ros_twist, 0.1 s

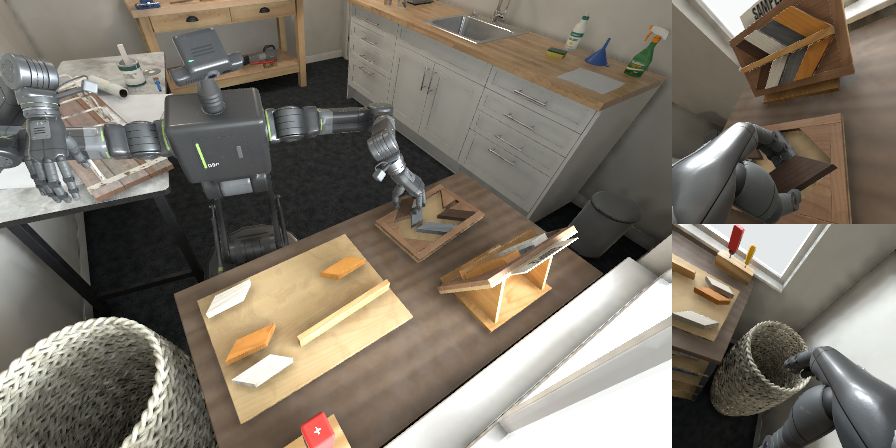R 327 -301 315, 0 0 -100, 100 0 0, 96, tips 15 -12 123, 21 106 124, 4 106 125, -13 107 122, -28 104 102. L 399 524 100, 0 0 -100, -58 -81 0, 33, tips 15 -23 124, 24 -71 125, 6 -71 125, -10 -42 56, -22 -42 51. Base. Camera 1029 107 794, -65 20 -73, 26 96 3

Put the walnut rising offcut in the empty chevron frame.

right_twist: {linear: {x: 0.000, y: 0.000, z: 0.000}, angular: {x: 0.00, y: 0.00, z: 0.00}}
right_gripper: {position: 0.096}
right_thumb: {thumb_x: 0.000, thumb_y: 0.000, thumb_z: 0.000}
right_index: {index_x: 0.000, index_y: 0.000, index_z: 0.000}
right_middle: {middle_x: 0.000, middle_y: 0.000, middle_z: 0.000}
right_ring: {ring_x: 0.000, ring_y: 0.000, ring_z: 0.000}
right_little: {little_x: 0.000, little_y: 0.000, little_z: 0.000}
left_twist: {linear: {x: -0.089, y: 0.224, z: -0.011}, angular: {x: -0.02, y: 0.01, z: 0.28}}
left_gripper: {position: 0.019}
left_thumb: {thumb_x: 0.000, thumb_y: 0.000, thumb_z: 0.000}
left_index: {index_x: 0.000, index_y: 0.000, index_z: 0.000}
left_middle: {middle_x: 0.000, middle_y: 0.000, middle_z: 0.000}
left_ring: {ring_x: 0.000, ring_y: 0.000, ring_z: 0.000}
left_little: {little_x: 0.000, little_y: 0.000, little_z: 0.000}
cmd_vel: {linear: {x: 0.000, y: 0.000}, angular: {z: 0.00}}
